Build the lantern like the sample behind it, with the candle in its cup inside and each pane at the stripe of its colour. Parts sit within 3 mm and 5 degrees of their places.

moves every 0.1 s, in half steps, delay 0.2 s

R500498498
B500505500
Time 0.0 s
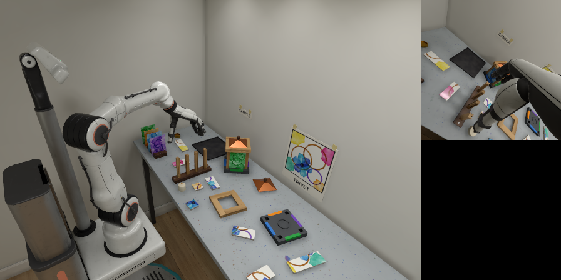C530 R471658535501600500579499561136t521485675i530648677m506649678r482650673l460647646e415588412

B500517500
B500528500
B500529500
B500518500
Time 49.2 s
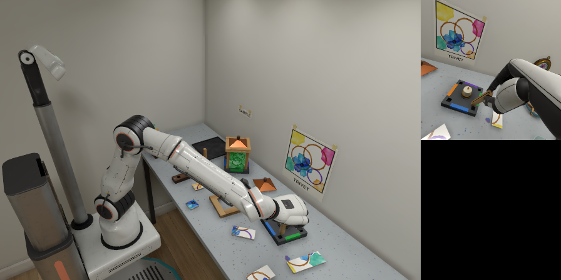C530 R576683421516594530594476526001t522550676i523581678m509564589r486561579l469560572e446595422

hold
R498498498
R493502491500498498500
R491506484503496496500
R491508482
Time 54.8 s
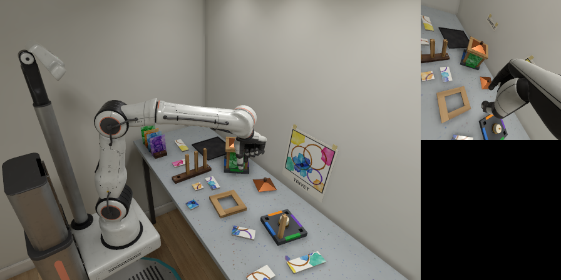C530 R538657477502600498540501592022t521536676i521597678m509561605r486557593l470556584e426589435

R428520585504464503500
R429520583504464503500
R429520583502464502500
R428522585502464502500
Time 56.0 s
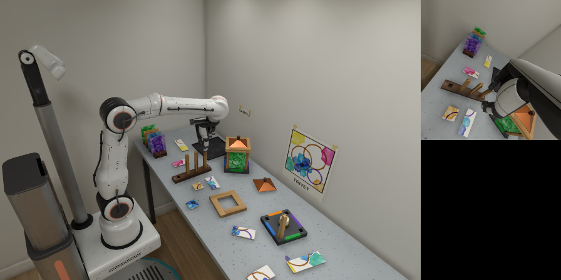C530 R493671532502600499460502592022t521536676i521597678m509561605r486557593l470556584e427589444

R475538526504484503500
R490524508502492500500
R496512501502496500500
hold
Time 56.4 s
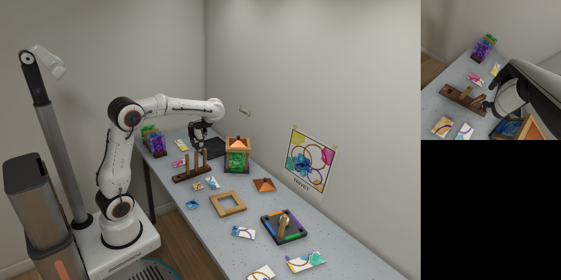C530 R486679541501600499446501584022t521536676i521597678m509561605r486557593l470556584e431591450

hold
hold
R500498498
hold
R503498496
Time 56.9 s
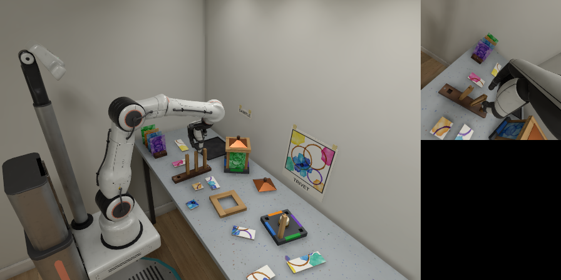C530 R485680541501600500445501584022t521536676i521597678m509561605r486557593l470556584e432591451

hold
R501498496
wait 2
R498508498t500502500i500497500
R498516498t500505500i500495500
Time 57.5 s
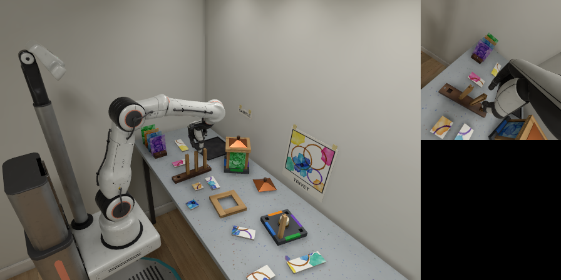C530 R486680541501600500445501584022t521536676i521597678m509561605r486557593l470556584e432591451

R500524498i500495500
R500526498t500504500i500495500
R498526498t500503500i500495500
R498522498t500503500i500494500
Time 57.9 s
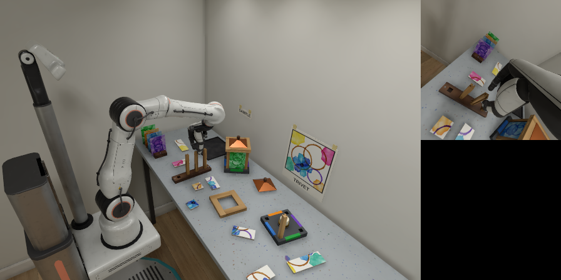C530 R486683541501600500445501583016t521540676i522593678m509561605r486557593l470556584e433592451

R498514498t500504500i501494500
R498508498t500504500i501494500
Rt500504500i501494500
Rt499504500i500494500
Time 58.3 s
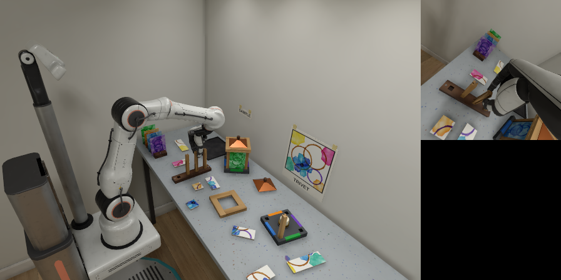C530 R486688541501600500445501584009t522543676i522586678m509561605r486557593l470556584e434592452

R500498498t499504500i500494500
Rt500503499i500496498
Rt501510497i502489496m500500497r500501497l500500498
Rt502518494i503483493m500499495r500500496l501500496
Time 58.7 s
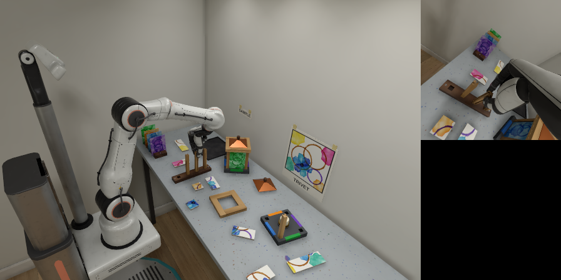C530 R486689541501600500445501584003t521547677i522581679m509561605r486557593l470556584e434592452

Rt502520494i503481493r500500496l501501496
Ri503480493m500500495r500500496l501501496
R498494498m500500495r500500496l501501497
R498476498r500501496l501501497
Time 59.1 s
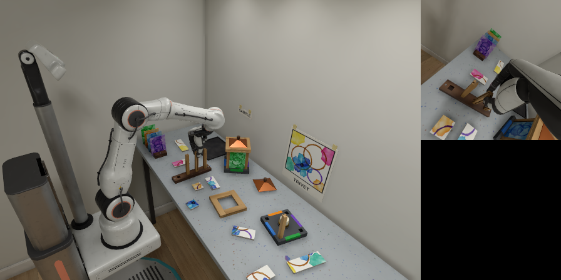C530 R486689541501600500445501584001t521548676i523580678m509561601r486557590l470556581e434592452

R501452496500502500500i503481493m500500496r500501496l500501497
R508426489502510498500m500500496r500501496l500501497
R518410481504520499500
R535414461504528499500t503520494m500500496r499501497l500501497
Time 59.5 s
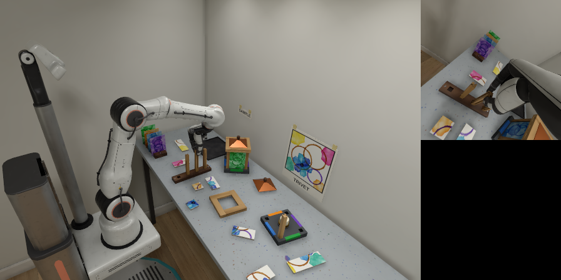C530 R486684541501600500445500584001t521548676i523579678m509561596r486558585l470558577e432591451

R552430444504530499500
R567446432506532499500m500501497r499502498l500501498
R573460430506532499500
R576470426504532499500m500502498r500502499
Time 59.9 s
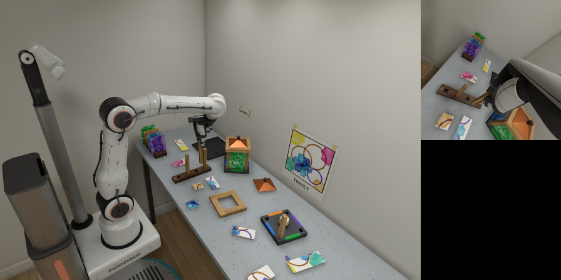C530 R493666533502600504463498593001t521548676i523579678m509562592r486559581l469559573e426589443

R576478424504532499500
R578484422504532499500
R576488424506530499500
R579492420506532499500
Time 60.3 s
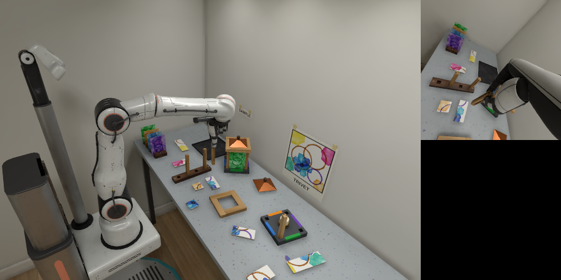C530 R510659518504600508487492599002t521548676i523579678m509564589r486560580l469560573e423588439

R577494422504532499500
R578496424504532499500
R578496422506532499500
R579498420506532499500
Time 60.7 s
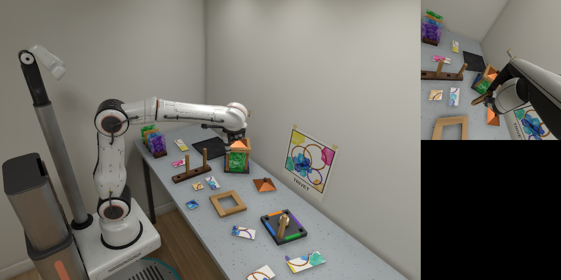C530 R527656501506599512511487599002t521548676i523579678m509564589r486561580l469559572e425588437

R576498424506530499500
R580498423506532501500
R578500422506532501500
R578502422506532501500
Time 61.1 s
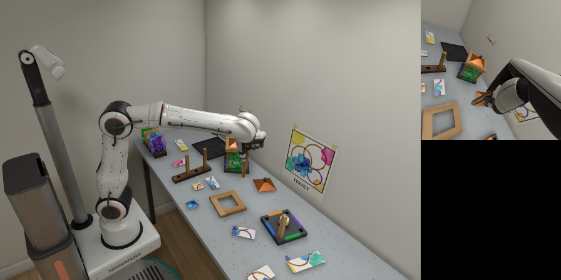C530 R545655484508598516534482592002t521548676i523579678m509564589r486561580l469559572e431589435

R578504422508532501500
R578508424508532501500
R576512424508532501500
R578516424508532501500
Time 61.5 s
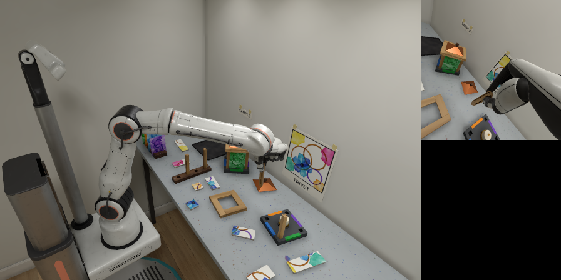C530 R562656467509597520555478580002t521548676i523579678m509564589r486561580l469559572e440592432

R578520424508532501500
R576526426508532501500
R573534430508532501500
R569548431508532503500
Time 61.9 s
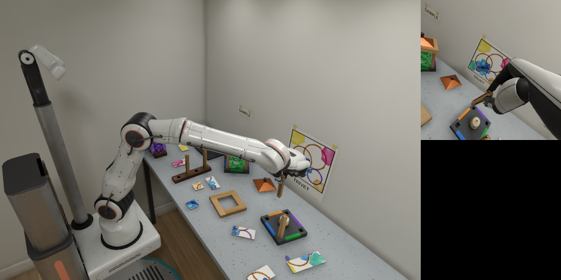C530 R579659450511596525573475563002t521548676i523579678m509564589r486561580l469559572e450596427

R564560438508532503500
R549570452508530503500
R534572469508526501500
R517556483504520501500
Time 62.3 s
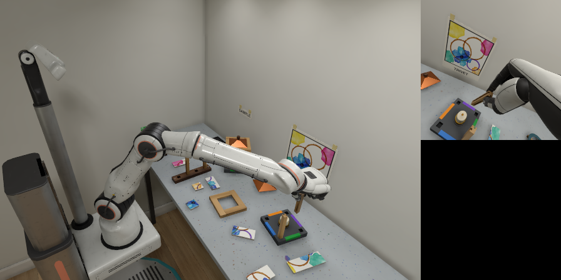C530 R593667437513595528585475546002t521548676i523579678m509564589r486561580l469559572e460602422

R505534495500512500500
R500522500500508498500
R498518502
R498510502500502500500
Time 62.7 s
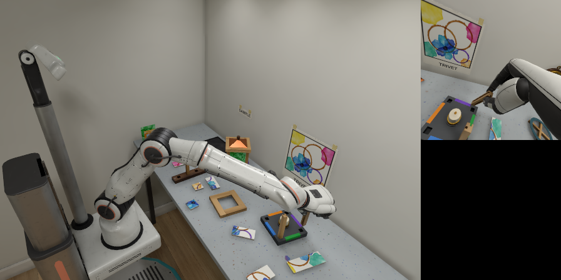C530 R600681431515594530593476529002t521548676i523579678m509564589r486561580l469559572e464605421

R498500502
hold
hold
hold
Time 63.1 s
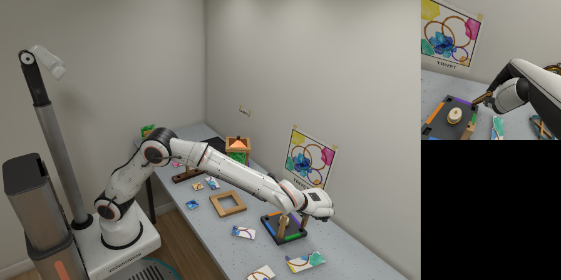C530 R600683431516594531593475527002t521548676i523579678m509564589r486561580l469559572e464605421

hold
R496498501
R495498503
hold
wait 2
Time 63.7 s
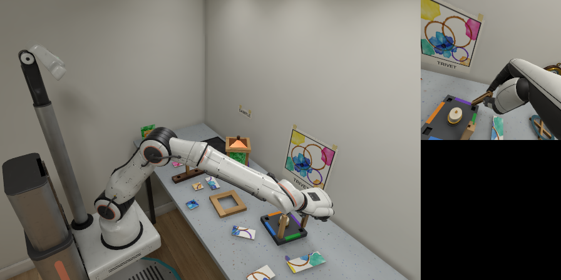C530 R600683431516594530593475527002t521548676i523579678m509564589r486561580l469559572e464605421

R495502493501500504500
R491506484501500506500
R491506482
R491502484
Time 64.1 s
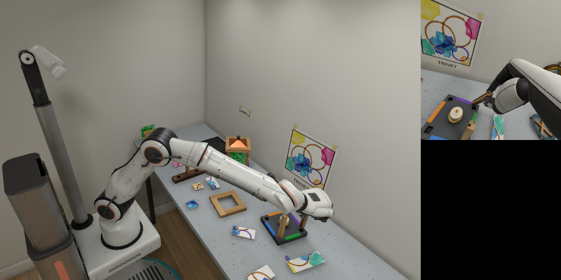C530 R599684430514594531594477527002t521548676i523579678m509564589r486561580l469559572e464605421

R490504486500498500500
R492504488498498502500
R501498508489500506500
R509494528476500512500t504520494
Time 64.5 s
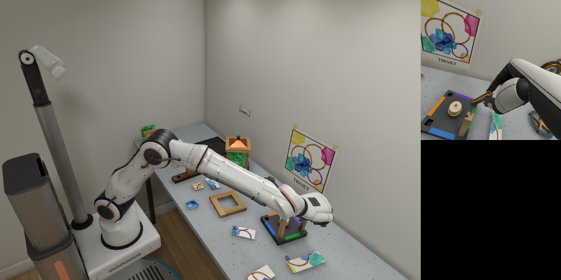C530 R598685426513594531594478527002t521548676i523579678m509564589r486561580l469559572e464606420

R515494541469500513500
R517496544469500513500
R515502541471500513500
R514508537474500512500
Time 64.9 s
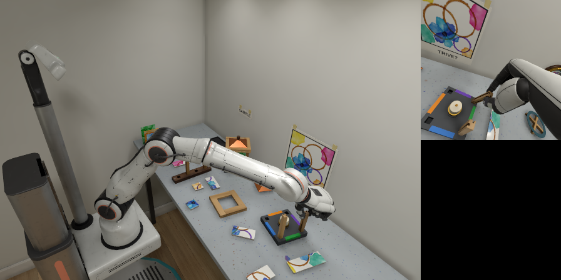C530 R600685431505599515595490530002t522548676i523579678m509564589r486561580l469559572e466606424

R510512526483500507500
R503512517489500502500
R499506506
hold
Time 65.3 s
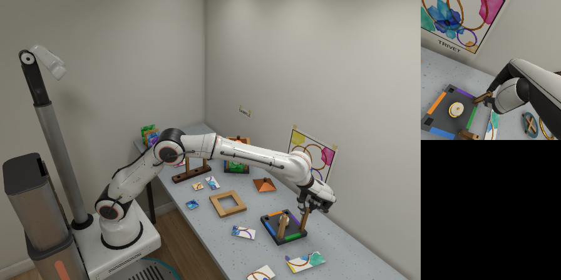C530 R603687437498600499595502530002t522548676i523579678m509564589r486561580l469559572e471610430

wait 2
R498498500t502510497i502491497
Rt499500500i500499500
Rt500499500i500501500
Rt500499500i499501500
Rt501499500i500502500
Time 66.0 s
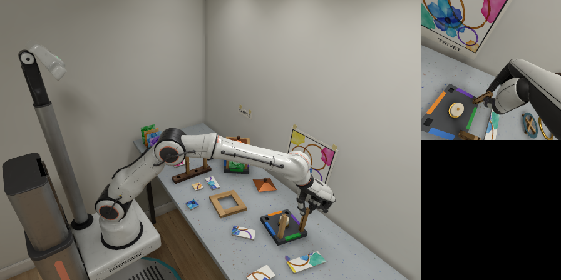C530 R603688438498600498595502530004t521547677i523580679m509564589r486561580l469559572e472610430

Rt501498500i500502500
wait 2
Rt499501500i499504500m500497505r500499502l501497504
Rt499503500m500499505r500497509l500498504
R496486499t500499500i499507500m500499511r500498506l501497508
R496466499t500492500i499511500r500499504
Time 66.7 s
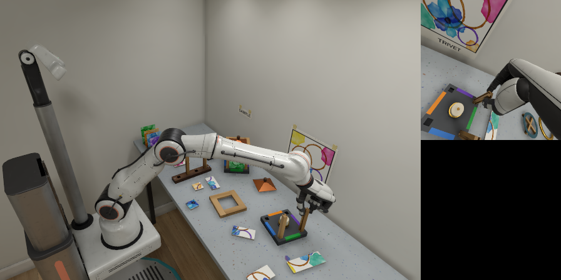C530 R603688438498600498595502530007t522544677i522584679m509562592r486560581l469558574e472610430

R496438501500502500500t500490500i499510500m499500504r500500503l501499503
R495414503500506500500m499500503l500500503
R485402514500512500500m499500503r500500503
R469402529500520500500m500499504r500500503l500500503
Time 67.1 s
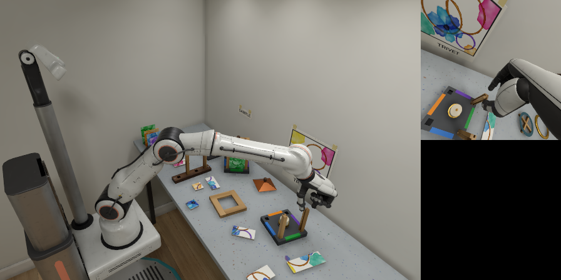C530 R603679438498600498596502529020t521537677i521595679m509562600r486558588l470556581e471609430

R451418548498524500500m500500503r500500503l501500502
R436440566498524500500r500500503
R426460574498524500500r500499502
R419476579498524500500
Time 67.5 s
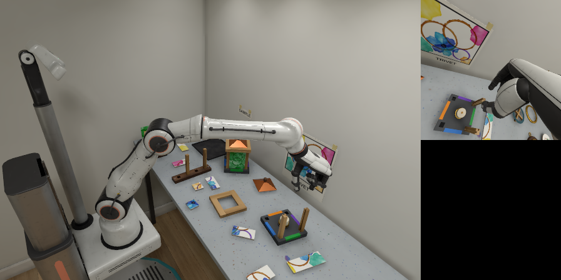C530 R596660446499600499599501514022t521536677i521597679m509561605r486558592l470556584e463603434

R419488581500524502500
R419496581500524502500
R419504579500524502500
R419508579500524502500
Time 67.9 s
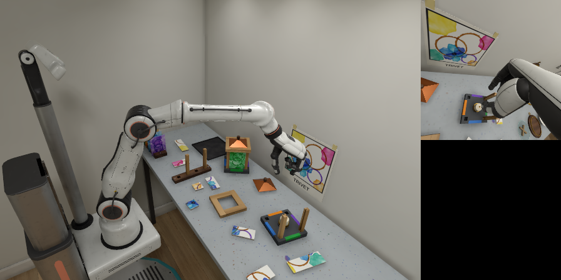C530 R579655463500600499600500495023t521535677i521597679m509562605r486557594l470556584e446594440

R421514582498524502500
R421516580498524502500
R422520578500524502500
R422520578500524502500
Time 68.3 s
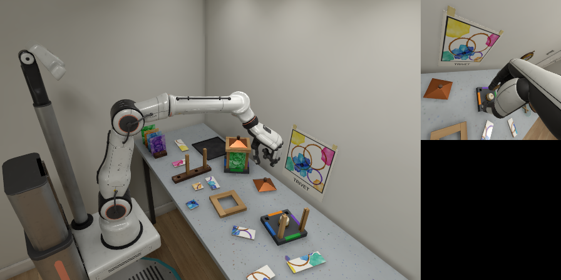C530 R562657480500600499597499476023t521535677i521597679m509562605r486557594l470556584e434591443

R419524579500524502500
R422524578500524502500
R421524580501524504500i500500499
R421524580499524504500
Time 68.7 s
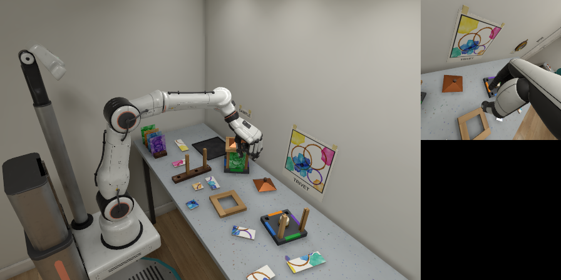C530 R545662497501600499591498458023t521535677i521597679m509562605r486557594l470556584e429590446

R424524576500524502500
R421526580502524502500
R421526580501524504500
R422524578499524504500
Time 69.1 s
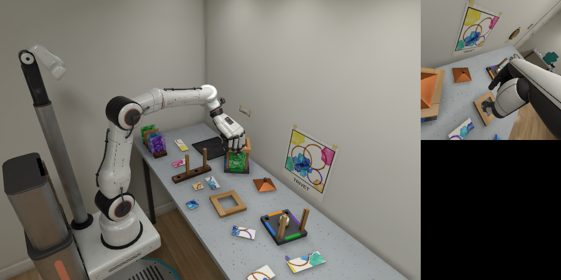C530 R529667515502600500581498442023t521535677i522597678m509562605r486557594l470556584e429591452

R422526578500524502500
R422526578502524502500
R424526576501524504500
R426526572501524504500
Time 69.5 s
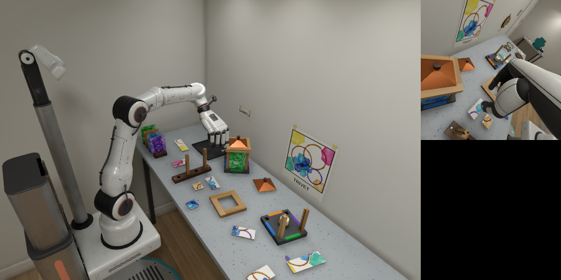C530 R512672532502600500569498427023t521535677i522597678m509562605r486557594l470556584e431595463

R439530560502520502500
R459530538500514502500
R477522518
R491510505501502504500
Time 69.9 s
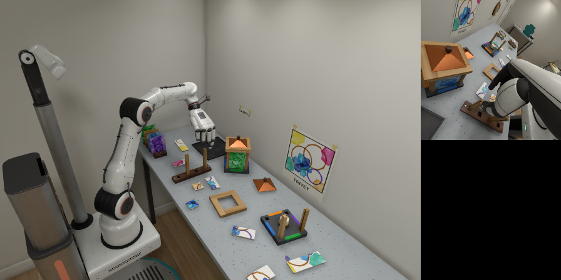C530 R498677547502600500556499417023t521535677i522597678m509562605r486557594l470556584e432601477

hold
hold
hold
hold
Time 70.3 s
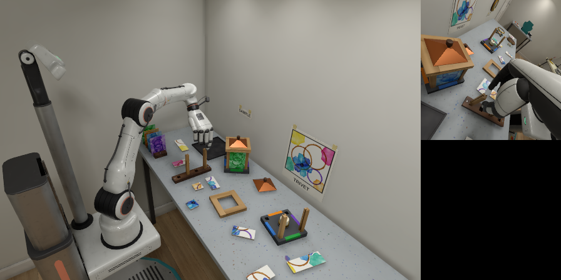C530 R496680548500600500554500416023t521535677i522597678m509562605r486557594l470556584e432603480

hold
R501500494
hold
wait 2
R501506496t500506500i500496500
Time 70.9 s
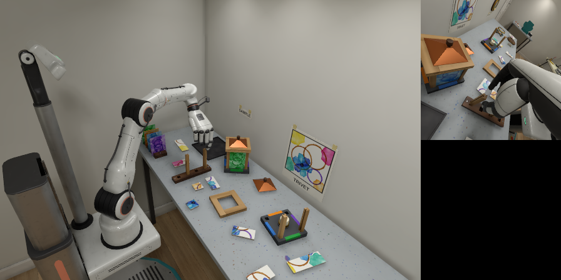C530 R496680548500600500554500416023t521535677i522597678m509562605r486557594l470556584e432603479

R501516496
R499524496
R498526498t500505500i500496500
R498524498t500504500
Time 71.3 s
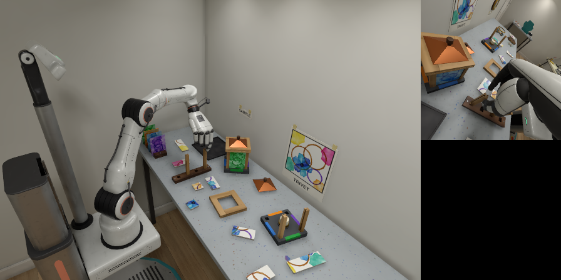C530 R496682548500600500554500416016t521541677i522594678m509562605r486557594l470556584e432603480

R501520496t500504500i500496500
R499514496t500505500i500496500
R501508496t500505500i500496500
Rt500505500i500496500
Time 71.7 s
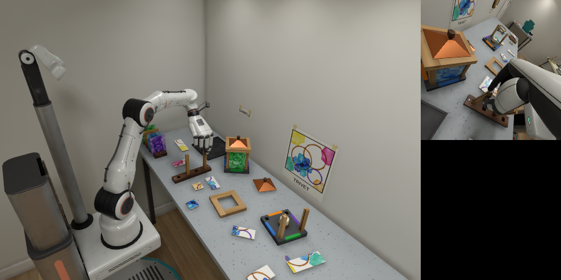C530 R496688548500600500554500416010t522545677i522590678m509562605r486557594l470556584e433603480

Rt500505500i500495500
Rt500505500i500495500
Rt500501500i500499500
Rt500507497i501493497m500500499r500500499l500500499
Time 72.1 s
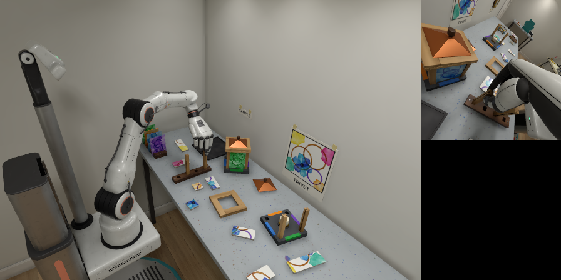C530 R496689548500600500554500416002t522551677i522586678m509562605r486557594l470556584e433604481

R498498498t501515495i502486495m500500495r500500496l500500496
Rt502520492i503481493l501500496
Rm500500495r500500496l501501496
R501494496t502519493m500500496r500500496l501501496
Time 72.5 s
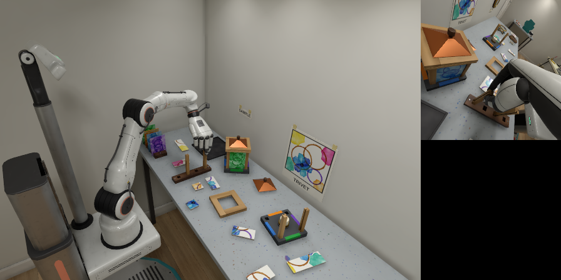C530 R496689548500600500554500416000t521552676i522584678m509562602r486557591l470556582e433603481

R500476498m500500496r500500496
R501452496m500500496r500501496l500501497
R506428487502502498500m500500496r500501496l500501497
R515416474505504497500m500500496r499501496l500501497
